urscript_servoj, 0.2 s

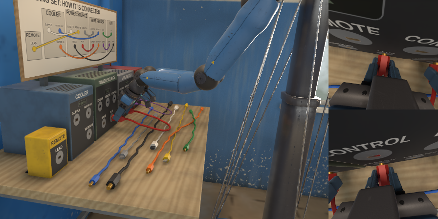R joints -8 18 77 -5 -65 9, 649 -150 62, 50 0 -87, -1 -100 0, 29. L joints -26 26 63 -15 -62 29, 650 -10 62, 51 0 -86, -1 -100 0, 29. Torso joints 789. Base. Camera 237 1119 427, 16 -95 -26, -98 -18 5
servoj([-0.1438, 0.3069, 1.3356, -0.0843, -1.1280, 0.1642]) # right
rq_move(177) # right
servoj([-0.4569, 0.4598, 1.0976, -0.2538, -1.0855, 0.5130]) # left
rq_move(177) # left
set_torso([0.789])
set_base([0.000, 0.000, 0.0000])

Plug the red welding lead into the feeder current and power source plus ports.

servoj([-0.1363, 0.3816, 1.2166, -0.0815, -1.0847, 0.1610]) # right
rq_move(255) # right
servoj([-0.4367, 0.5451, 0.9474, -0.2496, -1.0215, 0.5090]) # left
rq_move(254) # left
set_base([-0.001, 0.000, -0.0003])
